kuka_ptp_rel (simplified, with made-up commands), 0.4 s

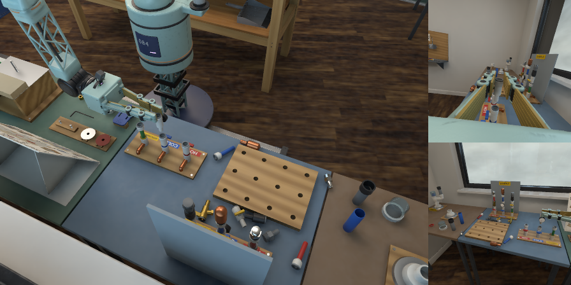R joints -3 59 127 96 91 -7, 625 366 214, 5 100 1, 100 -5 1, 24. Torso joints 162. Base. Camera 1169 853 977, -54 -27 -80, -42 91 -2

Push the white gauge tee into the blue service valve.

PTP_REL {A1 -0.03, A2 1.18, A3 -0.30, A4 0.60, A5 0.42, A6 0.02}
GRIP(0.4)
